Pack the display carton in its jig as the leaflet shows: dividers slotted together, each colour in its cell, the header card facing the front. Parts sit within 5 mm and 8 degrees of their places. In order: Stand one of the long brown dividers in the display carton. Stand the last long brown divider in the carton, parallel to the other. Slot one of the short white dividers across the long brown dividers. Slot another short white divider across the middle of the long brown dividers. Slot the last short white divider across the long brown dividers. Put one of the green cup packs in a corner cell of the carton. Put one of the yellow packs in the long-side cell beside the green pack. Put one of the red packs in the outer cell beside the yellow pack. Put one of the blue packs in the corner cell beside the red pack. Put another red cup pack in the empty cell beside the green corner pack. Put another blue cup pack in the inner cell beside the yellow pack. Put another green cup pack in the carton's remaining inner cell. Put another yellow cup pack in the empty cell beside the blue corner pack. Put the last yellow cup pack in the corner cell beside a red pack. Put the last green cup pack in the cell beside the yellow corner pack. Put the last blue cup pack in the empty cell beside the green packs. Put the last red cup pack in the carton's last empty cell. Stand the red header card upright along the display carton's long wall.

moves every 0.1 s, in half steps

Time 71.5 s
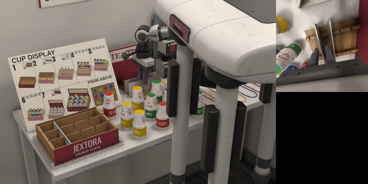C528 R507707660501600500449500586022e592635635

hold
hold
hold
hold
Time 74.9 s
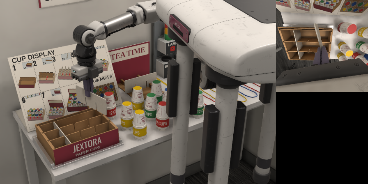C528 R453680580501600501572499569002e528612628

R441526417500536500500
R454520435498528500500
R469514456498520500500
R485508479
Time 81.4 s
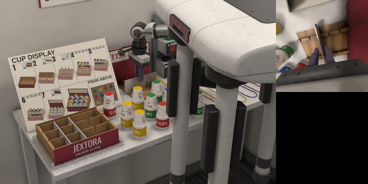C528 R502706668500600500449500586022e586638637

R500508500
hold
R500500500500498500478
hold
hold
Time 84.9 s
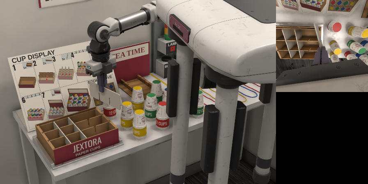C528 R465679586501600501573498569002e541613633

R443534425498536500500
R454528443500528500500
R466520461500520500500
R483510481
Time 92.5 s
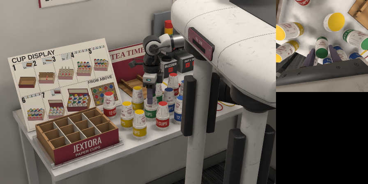C528 R514699606500600499525501597045e603630609

hold
hold
hold
R500484500
R498466500
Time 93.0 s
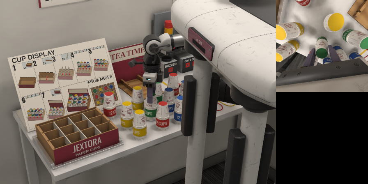C528 R514698606500600499525501597042e603630609

R492438500
R483418498
R470406493
R458406487
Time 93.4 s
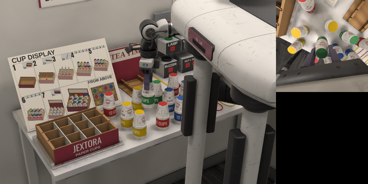C528 R509681605500600499525501597042e601622608

R442412481
R428424476501500498500
R416440468
R407456463
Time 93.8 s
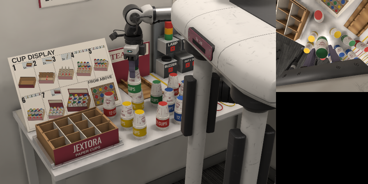C528 R497667601501600500525500597042e586613609

R402472460
R400484458
R398494459
R397502457e391504491
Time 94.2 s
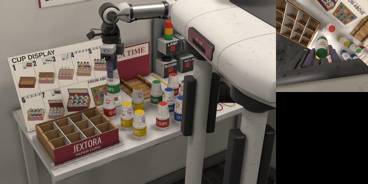C528 R474663592501600500525500597042e564610609

R397510457
R399516456
R400520458500500500500
R400522458
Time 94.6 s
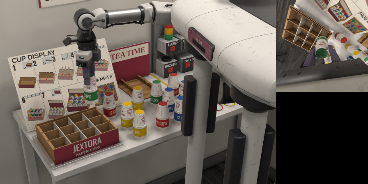C528 R456666584501600500525500597042e542612606

R401526456
R403526453
R403526453
R403528453
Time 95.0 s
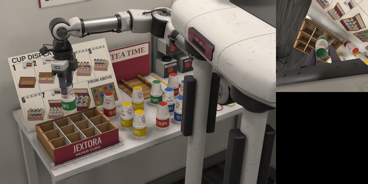C528 R434671574502600500525500597042e522616597

R407528454
R416526458
R435520468
R456514478
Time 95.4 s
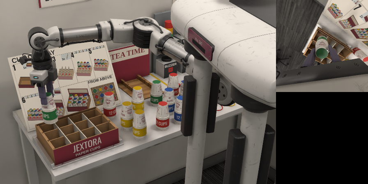C528 R419675567502600500525500597042e506621585

R479506491
hold
hold
hold
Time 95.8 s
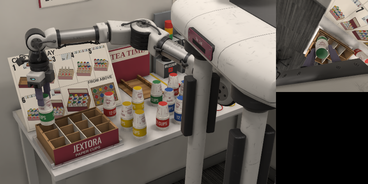C528 R417676566501600500525500597042e504621583

hold
R500514500
R502528500
R502538500
R502540501
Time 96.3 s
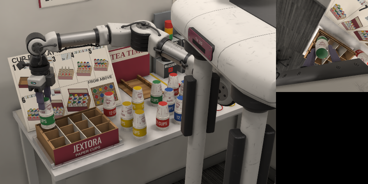C528 R417681566501600500525500597042e504623584

R502548500
R502556500
R500558500
R500554500
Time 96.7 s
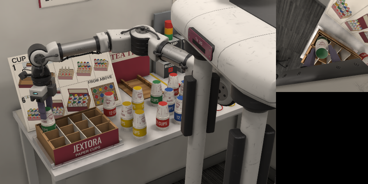C528 R417691566501600500525500597042e504628585

R500542500
R500530500500500502512
R500516500
R500506500500500500500
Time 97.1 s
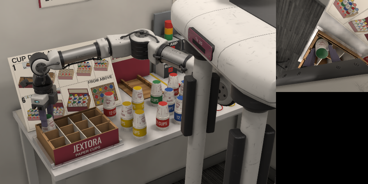C528 R417698566500600500525500597042e504631586

R500502500
hold
hold
hold
hold
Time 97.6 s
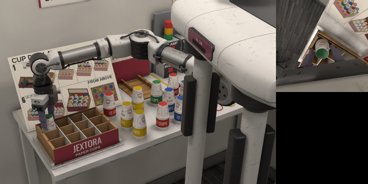C528 R417698566501600500525500597054e504632586

R500486500
R500468500
R507440503
R516424506500500500510
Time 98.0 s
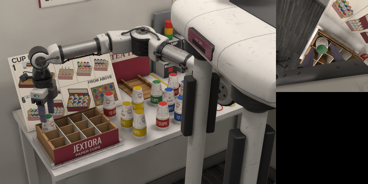C528 R418690566501600500525500597054e505629586

R538418514
R562428520
R585448529
R596466533
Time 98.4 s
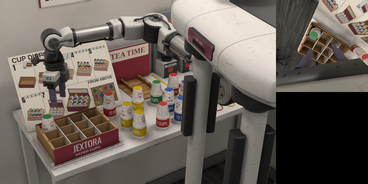C528 R431677570500600500525499597064e515620593

R601482534
R602492533
R603502535498500500500
R603508537
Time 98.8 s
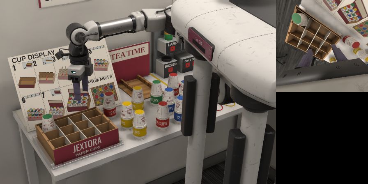C528 R449675576500600500525500597064e534615604

R603514535
R603516535
R601520536
R599522536
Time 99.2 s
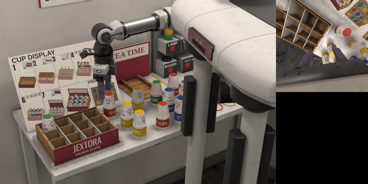C528 R472679584499600500525500597064e555615610

R594524533
R587522529e589516510
R567516521
R545512516
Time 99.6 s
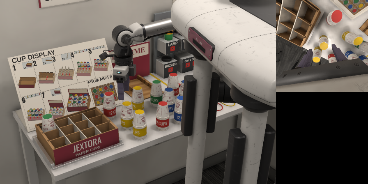C528 R487683588500600500525500597064e573617612

R520506508
hold
R500500500
hold
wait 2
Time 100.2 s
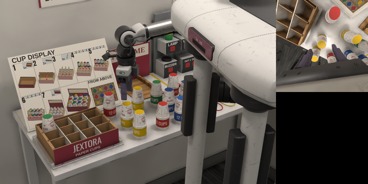C528 R489684590500600500525500597064e576618612

R500514500
R500532500
R500554500
R500564500
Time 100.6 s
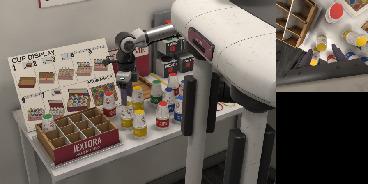C528 R489689590500600500525500597064e576620613

R500560498
R500544498
R500524500
hold
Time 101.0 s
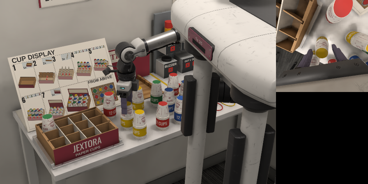C528 R489699589500600500525500597064e574625614

hold
R500500500500500500475
hold
hold
hold
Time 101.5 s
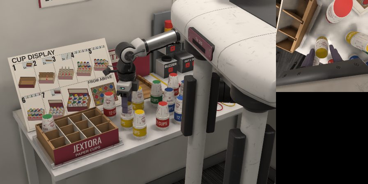C528 R489699589500600500525500597045e574625614

hold
hold
hold
R500500500500500500496
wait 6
R498482500
R496462501
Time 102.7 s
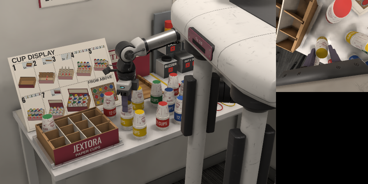C528 R489697590500600500525500597042e574624614

R486432501
R473416498
R449410492502500500500
R428420484
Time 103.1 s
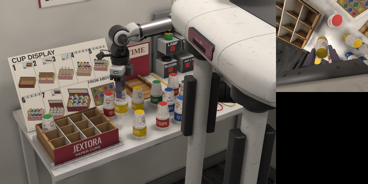C528 R482681589500600500525500597042e571617612

R408440477
R397458471
R390476469
R387488467
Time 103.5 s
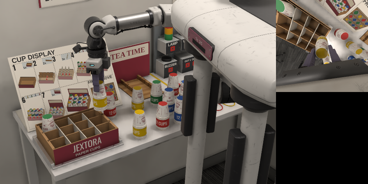C528 R461673583501600500525500597042e550613608

R387500465
R389506465
R393512466500500500500
R400514468
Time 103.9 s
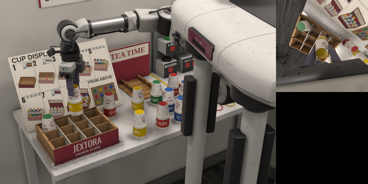C528 R439674576501600500525500597042e528615601

R422514475
R446510482
R475506491
R491504498
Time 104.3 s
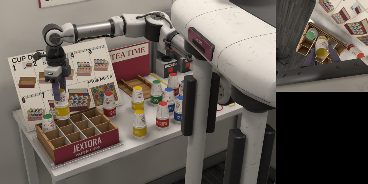C528 R430675573501600500525500597042e517618594

hold
hold
hold
R500514500
R500528500
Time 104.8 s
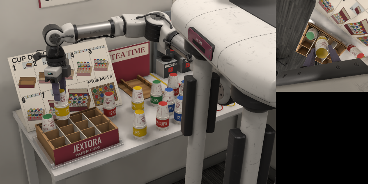C528 R430676573501600500525500597042e517619594

R500540500
R500542500
R502550500
R502556500
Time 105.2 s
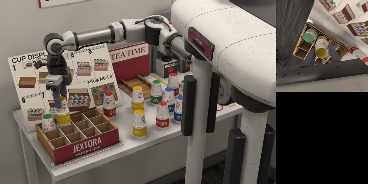C528 R430685573501600500525500597042e516623595

R502560500
R500558500
R500546500
R500530500500500500512
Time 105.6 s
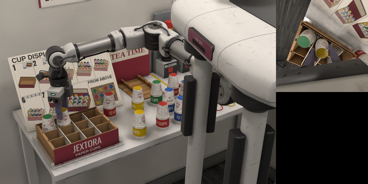C528 R430695574501600500525500597042e516628596

R500516500
hold
hold
hold
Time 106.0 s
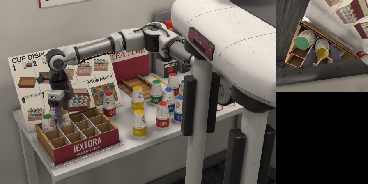C528 R430698573501600500525500597054e516629596

hold
hold
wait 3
R500484500
R500466502
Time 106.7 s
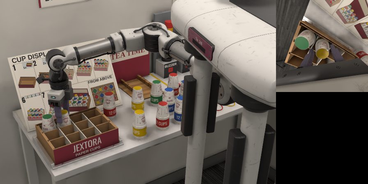C528 R430698573501600500525500597054e516629596

R503440505
R511426512500500500510
R530422530
R551434550
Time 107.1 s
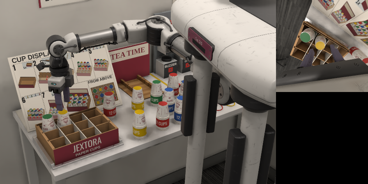C528 R432684576501600500525500597055e519622597

R567456564500500502500
R572476571
R577494574
R577504574
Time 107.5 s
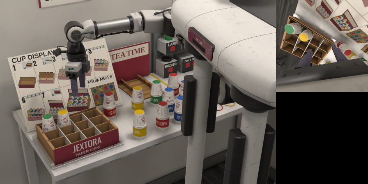C528 R447678589499600501525500597064e536617605

R579512574
R578518570
R575522566
R568522560
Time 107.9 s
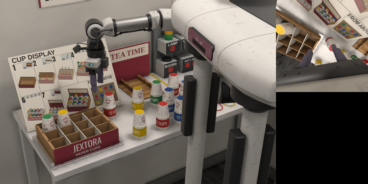C528 R461680602500600500525500597064e552618611

R552516545
R536512531
R518506514
hold
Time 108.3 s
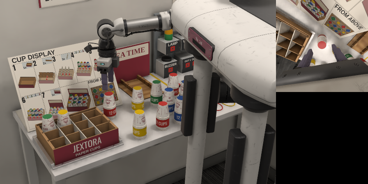C528 R470683610500600500525500597064e561620612

hold
R500514500
R500532500e495524505
R500554500
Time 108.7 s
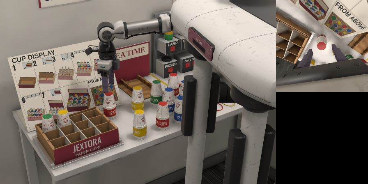C528 R471688610500600500525500597064e560621613

R500566500
R500560498
R500546498
R500524500
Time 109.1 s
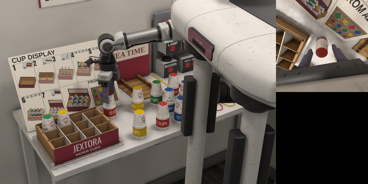C528 R471699610500600500525500597064e560627614

hold
R500500500
R500500500500500500475
hold
hold
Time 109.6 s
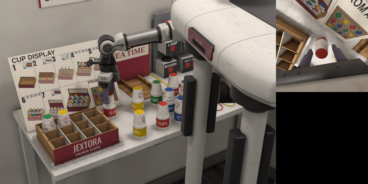C528 R471699610500600500525500597064e560628614

hold
hold
hold
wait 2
R500484500500500500496
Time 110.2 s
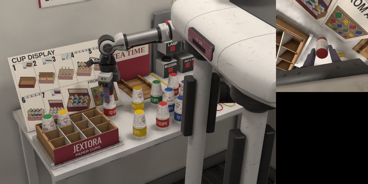C528 R471699610500600500525500597043e560628614

R500466498
R497438497
R492418492
R481406480
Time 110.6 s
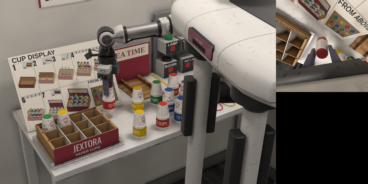C528 R470688610500600500525500597043e560623613

R469410464
R452426446500500498500
R439448434
R429472424
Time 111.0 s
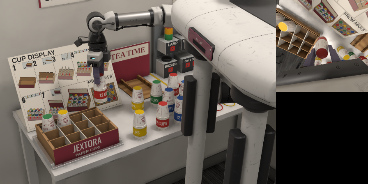C528 R461673600501600500525500597043e550615609

R426490423
R429508424
R435518433
R449520450500500500500
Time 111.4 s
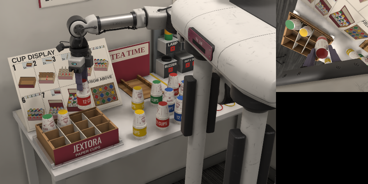C528 R448672587501600500525500597043e534615604

R465516467
R484510485
R495504495
hold
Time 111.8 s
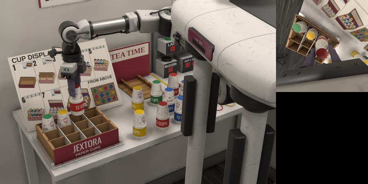C528 R442675581501600500525500597043e529617602

hold
R500514500
R500530500
R500540500
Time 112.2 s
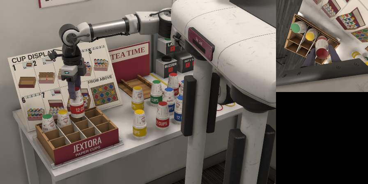C528 R442679581501600500525499597043e529618602

R500544500
R502550500
R502556500
R500560500
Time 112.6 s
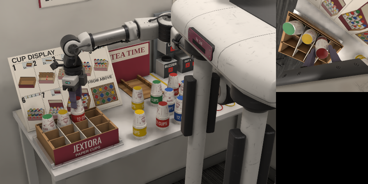C528 R442689581501600500525499597043e529622603

R500558500
R500546500
R502532500500500500512
R500516498
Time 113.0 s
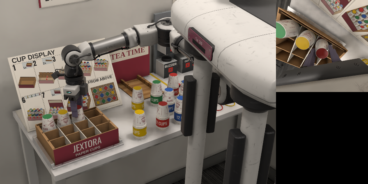C528 R442698581501600500525499597043e528627604

hold
R500502500
hold
hold
